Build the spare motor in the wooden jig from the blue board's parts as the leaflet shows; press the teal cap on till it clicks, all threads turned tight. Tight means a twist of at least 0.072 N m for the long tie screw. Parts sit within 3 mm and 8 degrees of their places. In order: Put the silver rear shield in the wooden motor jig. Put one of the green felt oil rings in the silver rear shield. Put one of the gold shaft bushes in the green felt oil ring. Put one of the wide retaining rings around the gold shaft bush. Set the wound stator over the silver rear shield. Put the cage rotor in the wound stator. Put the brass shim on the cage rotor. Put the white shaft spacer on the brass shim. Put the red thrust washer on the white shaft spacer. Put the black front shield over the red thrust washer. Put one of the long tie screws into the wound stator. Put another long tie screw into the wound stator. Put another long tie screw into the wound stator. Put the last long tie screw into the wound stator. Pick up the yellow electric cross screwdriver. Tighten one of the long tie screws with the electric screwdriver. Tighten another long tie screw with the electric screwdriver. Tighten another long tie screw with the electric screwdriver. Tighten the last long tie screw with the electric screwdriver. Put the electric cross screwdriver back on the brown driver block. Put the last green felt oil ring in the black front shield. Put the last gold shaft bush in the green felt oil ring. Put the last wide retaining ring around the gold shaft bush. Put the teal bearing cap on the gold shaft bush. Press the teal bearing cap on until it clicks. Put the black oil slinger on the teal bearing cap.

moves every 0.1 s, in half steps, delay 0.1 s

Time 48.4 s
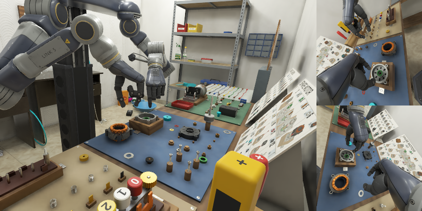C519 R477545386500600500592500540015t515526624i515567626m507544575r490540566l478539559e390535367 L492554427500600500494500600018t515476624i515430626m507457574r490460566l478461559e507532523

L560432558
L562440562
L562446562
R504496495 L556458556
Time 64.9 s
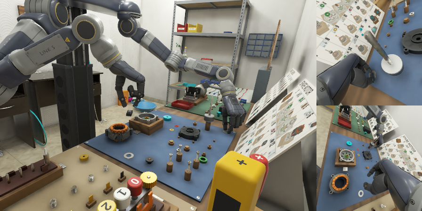C519 R477545386500600500592500540010t515529624i515565626m506543574r490540566l478539559e388531364 L575579423500600500478500597004t515468624i516441626m507457574r490460566l478461559e518520505

Lt500497499i500505498
Lm500500498r500500498l501499498
L497498502m500500497r500500497
L497490502l500500498
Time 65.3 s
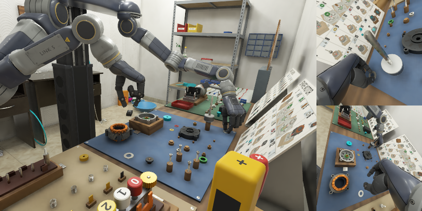C519 R477545386500600500592500540010t515529624i515565626m506543574r490540566l478539559e388531364 L575579423500600500478500597005t515469625i516442626m507457573r490460565l479461558e518520505

L498476501m500500498r500499498l500500498
L498462501
L496446505
L492432510500502500500e515476521
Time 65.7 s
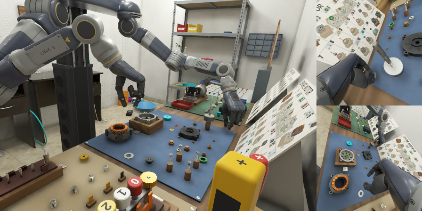C519 R477545386500600500592500540010t515529624i515565626m506543574r490540566l478539559e388531364 L574574424500600500478500597005t515470625i516442625m507457570r491459562l479460556e519519507

L488418518500504500500e516470530
L478410528500504500500
L462410533500504500500
L449418538500504500500
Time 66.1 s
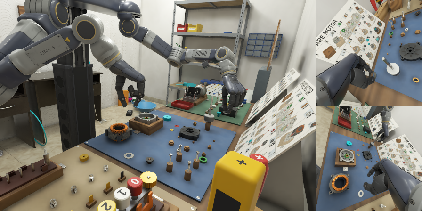C519 R477545386500600500592500540010t515529624i515565626m506543574r490540566l478539559e388531364 L571556428500600500480500598005t515470625i516442625m507457570r491459562l479460556e522514514

L435434540501506502500
L419450537e486502554
R498500501 L406466529499504503500e483508549
L399480519499504503500
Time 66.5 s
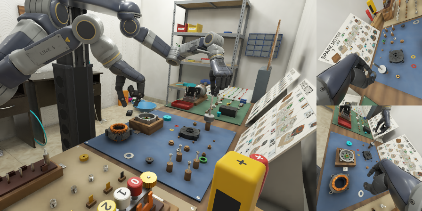C519 R477545386500600500592500540010t515529624i515565626m506543574r490540566l478539559e388531364 L556542436501600500483500599005t515470625i516442625m507457570r491459562l479460556e520514526

L396492509501506502500
L395502500501506502500
L396510494500504500500
L397516489500504500500e482522503
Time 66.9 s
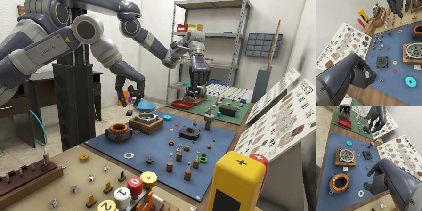C519 R477545386500600500592500540010t515529624i515565626m506543574r490540566l478539559e388531364 L534541437500600500486500599005t515470625i516442625m507457570r491459562l479460556e514518532

L400520482501504502500e488520494
L401524476499506503500e489524484
L403530472e488528476
L407534467500504500500
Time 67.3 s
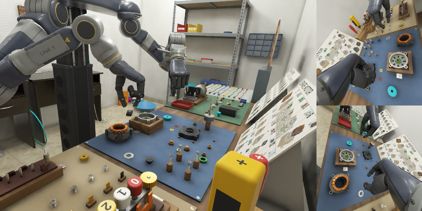C519 R477545386500600500592500540010t515529624i515565626m506543574r490540566l478539559e388531364 L512546433500600500490500599005t515470625i516442625m507457570r491459562l479460556e511524531

L411540467500504500500
L418544467500504500500
L432546472500504500500
L451546478500504500500
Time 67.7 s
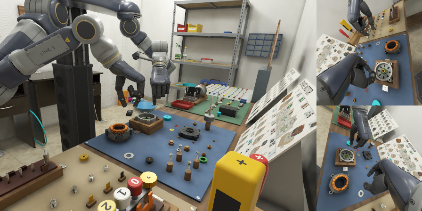C519 R477545386500600500592500540010t515529624i515565626m506543574r490540566l478539559e388531364 L494556425500600500493500600005t515470625i516442625m507457570r491459562l479460556e508531524

L468540486
L483530493
L493518500
hold
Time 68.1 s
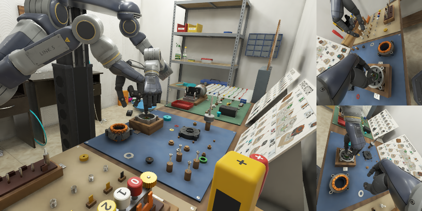C519 R477545386500600500592500540010t515529624i515565626m506543574r490540566l478539559e388531364 L488564422500600500494500600005t515470625i516442625m507457570r491459562l479460556e504535521

hold
hold
L498498501500502500500
hold
hold
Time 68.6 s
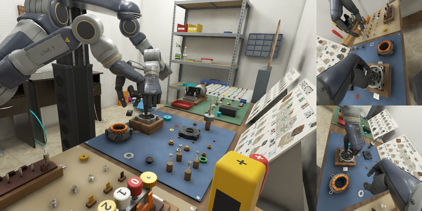C519 R477545386500600500592500540010t515529624i515565626m506543574r490540566l478539559e388531364 L488564423500600500494500600005t515470625i516442625m507457570r491459562l479460556e504535521

hold
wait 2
L503504501499500506500
L506508501498500511500
L506508501499500513500
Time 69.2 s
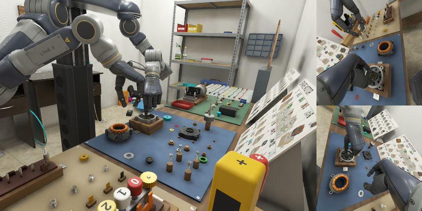C519 R477545386500600500592500540010t515529624i515565626m506543574r490540566l478539559e388531364 L488565422497600500495500600005t515470625i516442625m507457570r491459562l479460556e504535522

L506508501499500513500e502496506
L506508498497500514500e502496506
L504508499499498513500
L503506501498498508500
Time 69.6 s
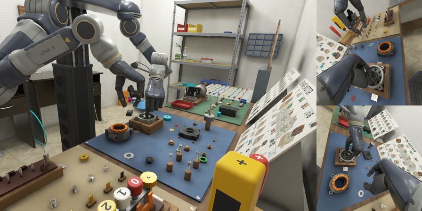C519 R477545386500600500592500540010t515529624i515565626m506543574r490540566l478539559e388531364 L489567422487599499495500600005t515470625i516442625m507457570r491459562l479460556e503535524

L499506503499500503500
L497504502
L494502502
L494500502
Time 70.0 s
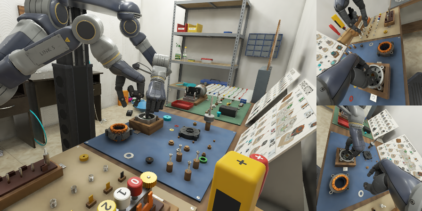C519 R477545386500600500592500540010t515529624i515565626m506543574r490540566l478539559e388531364 L489568422484599499494500600005t515470625i516443625m507457570r491459562l479460556e503536524

L494500502
L493500500500500490500
L491502501502500482500
L492502503501500480500
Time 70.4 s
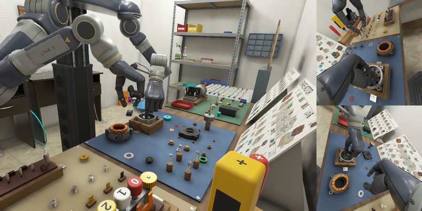C519 R477545386500600500592500540010t515529624i515565626m506543574r490540566l478539559e388531364 L488568422489599499494500600005t515470625i516443625m507457570r491459562l479460556e502536524

L494502502500500483500
L496500501499500488500
L498500501
hold
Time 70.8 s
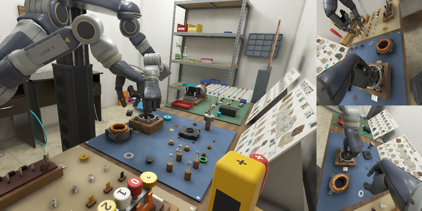C519 R477545386500600500592500540010t515529624i515565626m506543574r490540566l478539559e388531364 L488568422500600499494501600005t514470625i516442625m507457570r491459562l479460556e502536523

hold
hold
hold
hold
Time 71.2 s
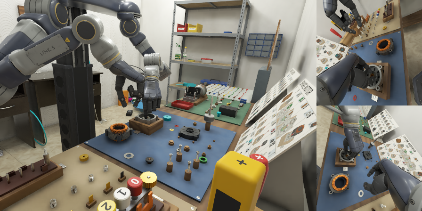C519 R477545386500600500592500540010t515529624i515565626m506543574r490540566l478539559e388531364 L488568422500600499494501600005t514470625i516443625m507457570r491459562l479460556e502536523

L499500503
hold
hold
hold
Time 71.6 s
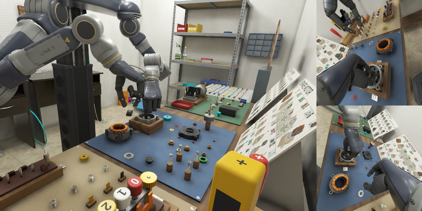C519 R477545386500600500592500540010t515529624i515565626m506543574r490540566l478539559e388531364 L488568422500600499494501600005t515470625i516443625m507457570r491459562l479460556e502536523

Rt500499501i500502501m500500501
Rt499490502i500512502m499501510
Rt499476502i501525501m498515535
Rt500466499i504530499m498537546
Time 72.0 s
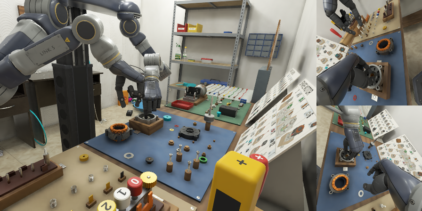C519 R477545386500600500592500540021t515523626i515574627m506543582r490540566l478539559e388531364 L488568422500600499494501600005t515470625i516442625m507457570r491459562l479460556e502536523

Rt501470497i507526497m500557536
Ri507516497m502542514
Rm502526501
Rm501511499
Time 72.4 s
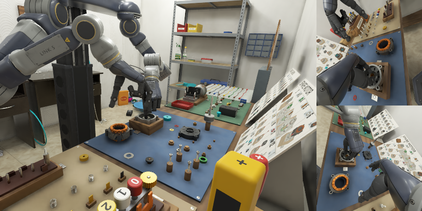C519 R477545386500600500592500540096t515489624i523605625m506598626r490540566l478539559e388531364 L488568422500600499494501600005t515470625i516442625m507457570r491459562l479460556e502536523

hold
hold
hold
R493498507500496500500t500506501i500495501m500495500 Li501503499
R486500515500490500500 Lt501498500i500499500m499500501r499500501l500500501
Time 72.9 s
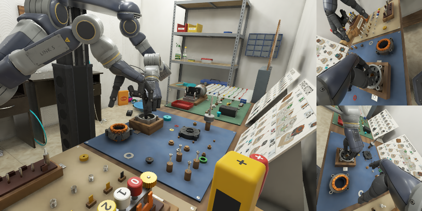C519 R477545386500600500592500540096t515488623i524606624m506606625r490540566l478539559e388531364 L488568422500600499494501600005t515470625i516442625m507457570r491459562l479460556e502536523

R477510523500486500500i500495500m500495500 Lt501500500i499495500m499500502r500501503l500500502
R471524528500480500500t500505501i500503499m500499500 L499500503t500501500i499494500m500500503
R467540533500474500500t500509502i500502500m500497501r500500498l501500499 Lr500500502l500500502
R466550536500472500500t500501500i501505498m500499500r500501500l501500500 L498496504m500500502r500500502
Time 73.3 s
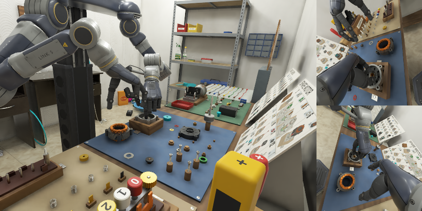C519 R472548391500600500586500552088t515496625i523597627m506601625r490540566l478539559e385533367 L488568422500600499494501600007t515470625i515438625m506456573r490460565l479460558e502536523

R468554532500472500500t500503500i500503499m500497500r500500499e470516533 L498484504
R474554525500472500500t500506501i500499500m500495500r500500497l500500498e474508525 L502470503
R481550518500476500500t500496500i500499500m501500500r500500501l500500501e483506517 L510456510
R489542512500482500500m500502500l500500501 L520446522
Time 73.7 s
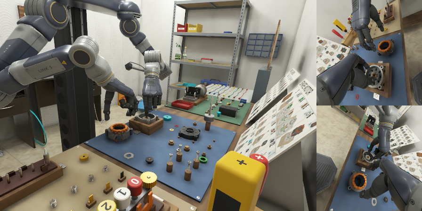C519 R466560397500600500573500568080t515502626i523599626m506596626r490540564l479539558e378537374 L489564423500600499494501600009t515470625i515436625m506456574r490460566l478460559e503535523

R495528506500486500500 L538442537
R497518502500492500500t500498499 L550444551
R497508502500496500500 L558450559
L562456564
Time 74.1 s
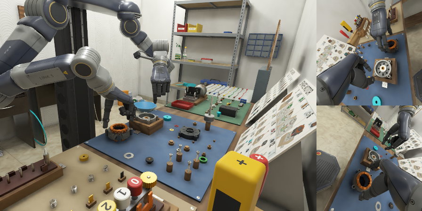C519 R465566398500600500567500574089t515495625i524599626m506599625r490540566l479539560e377538376 L498552431500600499494501600009t515470625i515436625m506456574r490460566l478460559e507530528

L562462562e500468556
L560470558
L553480551
L541490542
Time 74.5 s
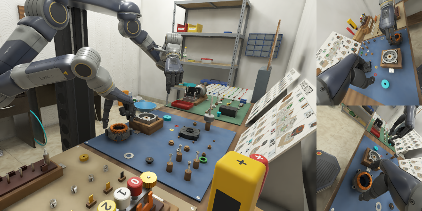C519 R465566398500600500566500575089t515495624i524599626m506599625r490540566l479539560e377538376 L511544444500600499494501600009t515470625i515436625m506456574r490460566l478460559e506525540

R498500501 L527500528
L514504517502500499500
L506504508
hold
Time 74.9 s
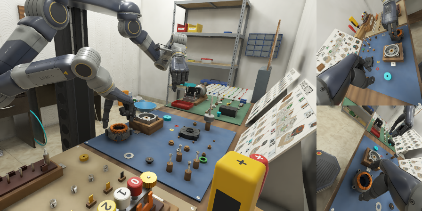C519 R465566398500600500566500575089t515495624i524599626m506599625r490540566l479539560e377538376 L517544450500600500494500600009t515470625i515436625m506456574r490460566l478460559e503524545

hold
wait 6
L497500499
hold
hold
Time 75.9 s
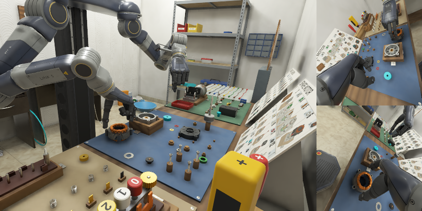C519 R465566398500600500566500575089t515495624i524599626m506599625r490540566l479539560e377538376 L517545450500600500494500600009t515470625i515436625m506456574r490460566l478460559e503524545

hold
R498510501
R498522501
R500532500
R500536500
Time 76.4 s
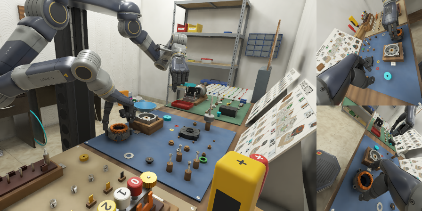C519 R465569398500600500566500575089t515495624i524599626m506599625r490540566l479539560e376538377 L517545450500600500494500600009t515470625i515436625m506456574r490460566l478460559e503524545

R498530501
R497520502
R497510499
hold
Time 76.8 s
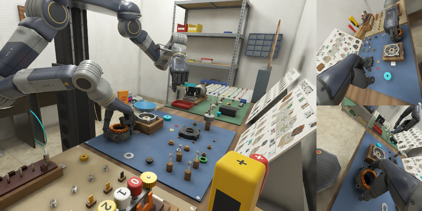C519 R465575398500600500566500575089t515495624i524599626m506599625r490540566l479539560e375540380 L517545450500600500494500600009t515470625i515436625m506456574r490460566l478460559e503524545

hold
hold
Rt500505500i500496500m500495500
hold
Rt500505500m500495500
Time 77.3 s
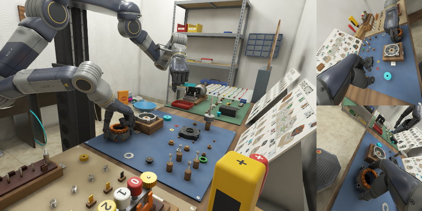C519 R465576398500600500566500575084t515498624i524596626m506596625r490540566l479539560e375540380 L517545450500600500494500600009t515470625i515436625m506456574r490460566l478460559e503524545

Rt499505500i500497500m500495500
Rt499505500m500495500
R498500501t500505500i500497500m501500500
Rt500504500i500497500m500501500
Rt500501500i500501500m500499500
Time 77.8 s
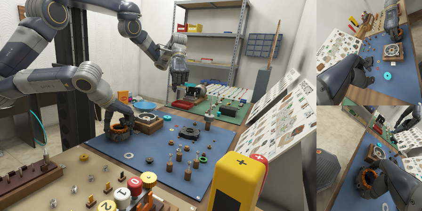C519 R465576398500600500566500575074t515504624i524593626m506593625r490540566l479539560e375540380 L517545450500600500494500600009t515470625i515436625m506456574r490460566l478460559e503524545

Rt501514500i500495500m500492499r500500498l500500499
Rt502528498i499487501m500485499r500500497l500500497
Rt502537494i499482500m500481497r500500497l501500497
Rr500500497
R498496501t502537493i499482499m500480497r500500497l501501498
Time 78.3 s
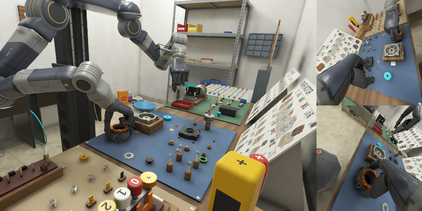C519 R465576398500600500566500575070t515506625i524591626m506592625r490540563l479539557e375540380 L517545450500600500494500600009t515470625i515436625m506456574r490460566l478460559e503524545

R498490501r500500497l501500498
R499484503r500500497l500500498
R499478503i498482500r500501497l500500498
R499474503
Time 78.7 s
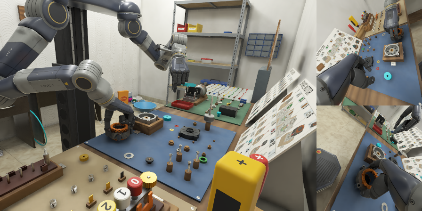C519 R465574398500600500566500575070t515507624i524591625m507592625r490540560l479540554e375539379 L517545449500600500494500600009t515470625i515436625m506456574r490460566l478460559e503524545

R501462504r500501498l500501498 L497498502
R509454513
R523452530
R539454546r500501499l500501499
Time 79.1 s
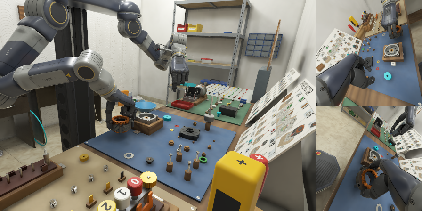C519 R467567399500600500566500575070t515507624i524591626m507592625r490541557l479541552e378539377 L517545450500600500494500600009t515470625i515436625m506456574r490460566l478460559e503524545

R553458558
R558464567
R560472568r499501499
R552480561501498497500
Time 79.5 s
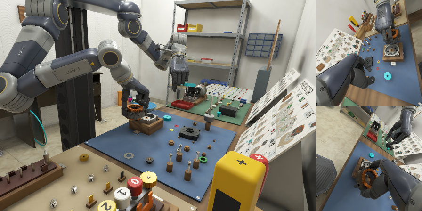C519 R479559412499600500566501575070t515507624i524591626m507592625r490542556l478542551e394538371 L517545450500600500494500600009t515470625i515436625m506456574r490460566l478460559e503524545

R543490551
R531498537
R518504522
R507506507
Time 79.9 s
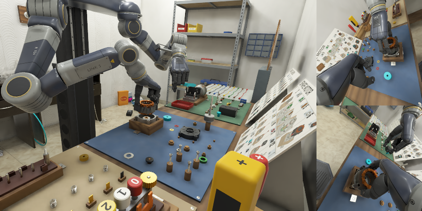C519 R488559422500600500566500576070t515507624i524591626m507592625r490543556l478542551e408537370 L517545450500600500494500600009t515470625i515436625m506456574r490460566l478460559e503524545

R499500503500500500500
hold
hold
R497496499
hold
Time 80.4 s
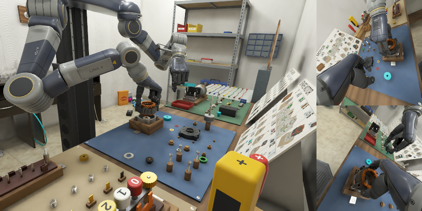C519 R488560423500600500566500575070t515507624i524591626m507592625r490543556l478542551e409538370 L517545450500600500494500600009t515470625i515436625m506456574r490460566l478460559e503524545

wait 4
R497502499
R497508499
R497508499
R496504501e496498498
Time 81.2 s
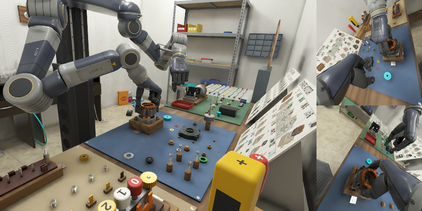C519 R488561423500600500566500575070t515507624i524591626m507592625r490543556l478542551e408538371 L517545450500600500494500600009t515470625i515436625m506456574r490460566l478460559e503524545

R496500501e496496498
R497500499e499498498
R498500501
R498502501
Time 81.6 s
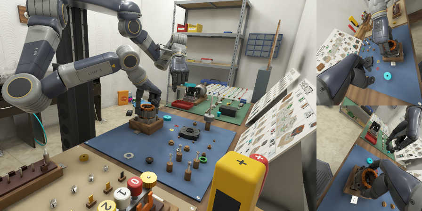C519 R488563422500600500566500575070t515507624i524591626m507592625r490543556l478542551e407538371 L517545450500600500494500600009t515470625i515436625m506456574r490460566l478460559e503524545

R498504501
R497508499
hold
hold
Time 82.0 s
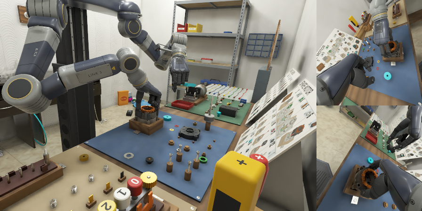C519 R488565422500600500566500575070t515507624i524591626m507592625r490543556l478542551e407539372 L517545450500600500494500600009t515470625i515436625m506456574r490460566l478460559e503524545

hold
Lt500501500i500498500
Lt500510502i499488502
Lt500525502i499473502
Lt500534499i500469499
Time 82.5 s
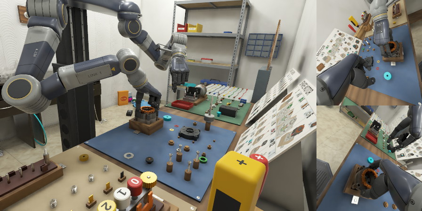C519 R488565422500600500566500575070t515507624i524591626m507592625r490543556l478542551e407539372 L517545450500600500494500600019t515476626i515428627m506456574r490460566l478460559e503524545

Lt501531497i501472496
hold
Lt500508498
hold
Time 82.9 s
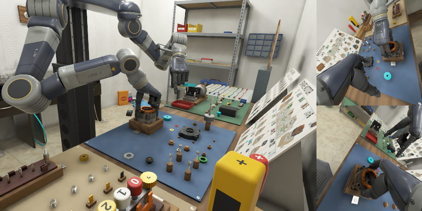C519 R488565422500600500566500575070t515507624i524591626m507592625r490543556l478542551e407539372 L517545450500600500494500600070t516511623i515395624m506456574r490460566l478460559e503524545

hold
R498500501t501519499i499491501m500490500 L502492496t500488501i500508501
Rt501500500i500499500m500499500 L510486493500502500500t500484500i500511502
Rt500499500i500502500m500502500 L518486487t500486498i500512501
Rt500498500i500503500m500503500 L529488482498502501500t500490492i500505499
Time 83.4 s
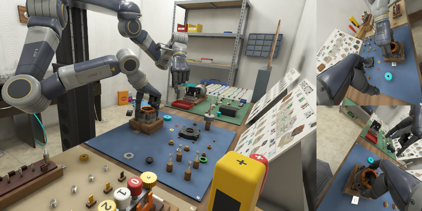C519 R488565422500600500566500575072t515505624i524592626m506592625r490543556l478542551e406539372 L518543449500600500495500600056t515501624i515404627m506456574r490460566l478460559e504523544

Rt500498500i500504500m500504500 L537490477497502499500t501488484i500503497
Rt500490499i500507500m500507500r500499502l500499501 L546490471497502499500i499507489
Rm500505500r501497503l500499504 L550492467497504499500t500489491i500511482e534478469
R497496499t500495500i500501500m500501500r500498506l500499503 L558492465497504499500t500489497i501510485e535476466
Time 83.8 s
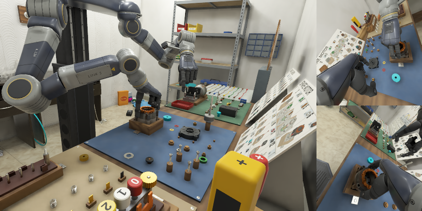C519 R488565423500600500566500575082t515500624i524598626m507598625r490542556l478541551e407539372 L526541444499600499496501600035t517486610i515414623m506456574r490460566l478460559e510520539

R497482499i499497500m500498500r500499504l501499505 L560496463497504499500t500494499i501509493e531480461
R497466499 L559498462497504499500t501496499i502510498e528482459
R495448496500502500500r500500502l501499504 L557500463496504498500t500500499i501505499e525484458
R494434487500508500500t500501500m500499500r500500502l500500502 L555502467i501505500e521484461
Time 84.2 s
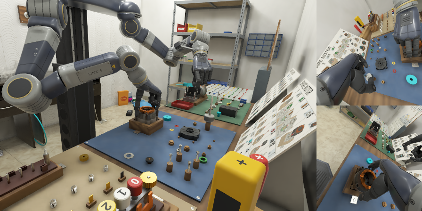C519 R488562422500600500566500575088t515495624i524598626m507598625r490540562l478540557e408538371 L539540436499600497500503600019t517476607i517428608m506456574r490460566l478460559e517515531

R485432461500518500500r500500502 L548502471497502499500i500504500
R478436433500526500500r500500502l500500501 L541504474497502499500t500498500
R472446417500528500500r500500502 L530508479499502498500t501496500
R472456410500528500500 L523508484t501500500
